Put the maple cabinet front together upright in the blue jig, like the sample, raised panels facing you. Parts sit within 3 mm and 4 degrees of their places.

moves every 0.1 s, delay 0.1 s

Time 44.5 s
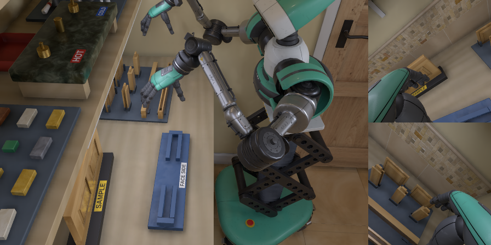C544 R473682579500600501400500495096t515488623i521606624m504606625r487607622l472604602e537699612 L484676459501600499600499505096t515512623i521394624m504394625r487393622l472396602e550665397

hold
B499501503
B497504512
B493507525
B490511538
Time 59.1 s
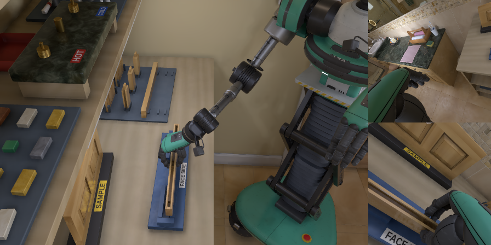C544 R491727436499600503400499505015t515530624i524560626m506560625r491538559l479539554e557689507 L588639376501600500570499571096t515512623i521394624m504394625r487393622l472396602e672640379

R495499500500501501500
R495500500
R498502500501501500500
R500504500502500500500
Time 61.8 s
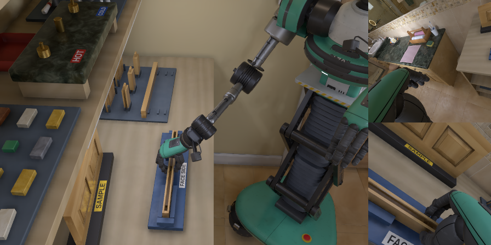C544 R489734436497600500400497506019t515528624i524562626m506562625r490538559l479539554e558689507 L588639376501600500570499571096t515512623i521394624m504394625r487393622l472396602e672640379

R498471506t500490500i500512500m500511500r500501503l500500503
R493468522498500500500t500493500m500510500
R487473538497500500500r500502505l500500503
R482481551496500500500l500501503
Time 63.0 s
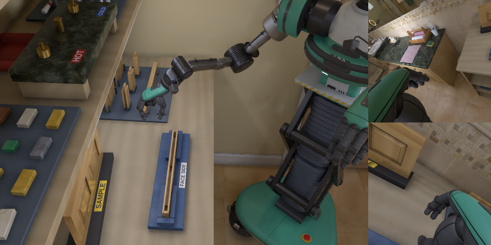C544 R471712484496599487400497506039t515520624i524574626m506574625r491540566l479539560e556691542 L588639376501600500570499571096t515512623i521394624m504394625r487393622l472396602e672640379

R480488554496501500500
R481489554496500500500
R480489555496500500500
R481490555496500500500
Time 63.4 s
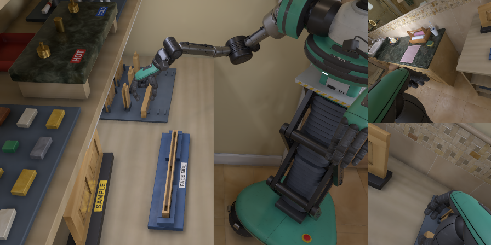C544 R462707505497598481400498507039t515520624i524574626m506574625r491540566l479539560e557688553 L588639376501600500570499571096t515512623i521394624m504394625r487393622l472396602e672640379

R481491555496500500500
R480492555496500501500
R480494554496500501500
R480497554496500501500
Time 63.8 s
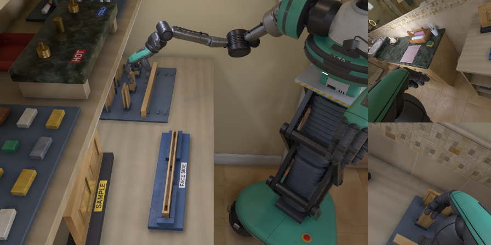C544 R454703527496597476400498507039t515520624i524574626m506574625r491540566l479539560e557684561 L588639376501600500570499571096t515512623i521394624m504394625r487393622l472396602e672640379

R481500553496500500500
R483502550497501500500
R484503544497501501500
R487504535497500501500
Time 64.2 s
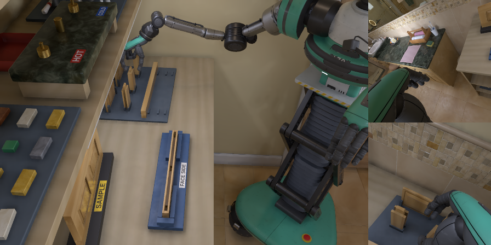C544 R446703548496596471400498507039t515520624i524574626m506574625r491540566l479539560e554680564 L588639376501600500570499571096t515512623i521394624m504394625r487393622l472396602e672640379

R490502526
R495501515
R499500505500501500500
hold
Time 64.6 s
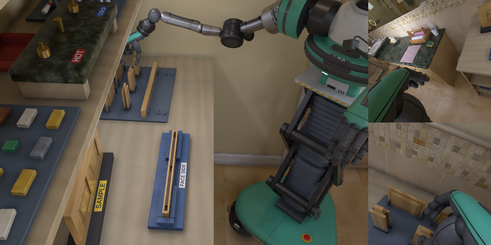C544 R443704557496595468400498507039t515520624i524574626m506574625r491540566l479539560e551676566 L588639376501600500570499571096t515512623i521394624m504394625r487393622l472396602e672640379

hold
R500500500
R499505502t500504500i500494499m500495500
R498515504
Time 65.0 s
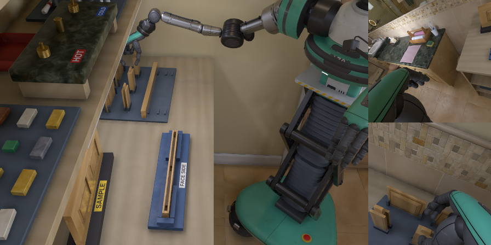C544 R443704557496595468400498508039t515520624i524574626m506573625r491540566l479539560e551676566 L588639376501600500570499571096t515512623i521394624m504394625r487393622l472396602e672640379

R498524504t500504500
R499530503501501500500i500499500m500499500
R499528502t501507499i500497500m500497499r499501499l500500498
R500522501t500499500i500501500m500499500r499500500l500501500
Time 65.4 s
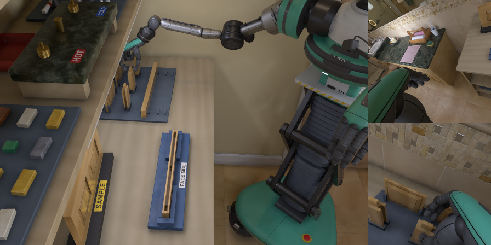C544 R442714559495595469400498508029t515524624i524568625m506569625r491540566l479539560e552677564 L588639376501600500570499571096t515512623i521394624m504394625r487393622l472396602e672640379

R500514500t501506499i500497500m500496499r500500499l500500499
R500509500t500498501i500501501m500501501r500500501l500500501
R500504500
Ri500502500
